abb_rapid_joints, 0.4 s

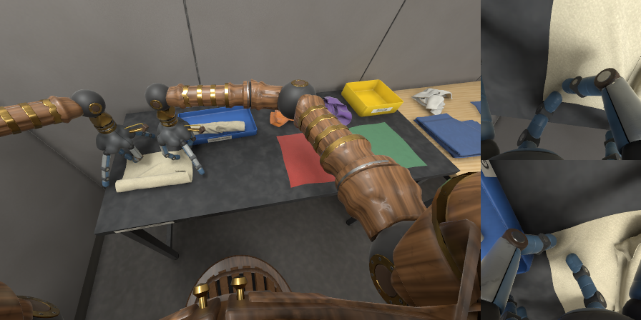R joints 7 80 -91 86 80 -88 -43, 640 150 18, 0 0 -100, -54 84 0, 28, tips 0 -23 178, 146 0 157, 0 25 178, -143 0 161. L joints 60 95 -107 107 -90 72 -78, 646 361 15, 0 0 -100, -55 -84 0, 7, tips 0 16 172, 136 0 165, 0 -11 170, -136 0 166. Torso joints 270. Base. Head -10 54. Camera 109 -9 654, 58 -10 -81, -17 -99 0
T_ROB_R: MoveAbsJ [6.5,80.4,-91.0,86.3,80.2,-88.4,-42.8], vmax, fine, tool0;
T_ROB_R: g_MoveTo 28.1;
T_ROB_R: Set_thumb [0.0,-22.7,178.4];
T_ROB_R: Set_index [145.7,0.3,157.0];
T_ROB_R: Set_middle [0.1,24.9,178.5];
T_ROB_R: Set_ring [-142.6,0.1,160.7];
T_ROB_L: MoveAbsJ [60.3,95.3,-106.9,106.5,-89.8,72.4,-77.9], vmax, fine, tool0;
T_ROB_L: g_MoveTo 7.5;
T_ROB_L: Set_thumb [0.0,16.2,172.3];
T_ROB_L: Set_index [136.3,-0.1,165.2];
T_ROB_L: Set_middle [-0.2,-10.9,169.6];
T_ROB_L: Set_ring [-135.7,0.1,165.6];
Set_torso [269.5];
Set_base [0.0,0.0,0.0];
Set_head [-9.9,54.0];

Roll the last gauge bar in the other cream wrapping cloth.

T_ROB_R: MoveAbsJ [6.7,80.4,-90.9,86.3,80.2,-88.5,-43.0], vmax, fine, tool0;
T_ROB_R: g_MoveTo 15.5;
T_ROB_R: Set_thumb [0.0,-16.1,178.4];
T_ROB_R: Set_index [145.7,0.4,157.0];
T_ROB_R: Set_middle [0.2,18.0,178.6];
T_ROB_R: Set_ring [-146.5,0.1,157.0];
T_ROB_L: MoveAbsJ [60.4,95.3,-106.8,106.6,-89.8,72.5,-78.0], vmax, fine, tool0;
T_ROB_L: g_MoveTo 21.1;
T_ROB_L: Set_thumb [0.0,19.8,178.6];
T_ROB_L: Set_index [146.3,-0.1,157.4];
T_ROB_L: Set_middle [-0.2,-18.9,178.5];
T_ROB_L: Set_ring [-145.7,0.1,157.7];
Set_base [0.0,0.2,0.0];
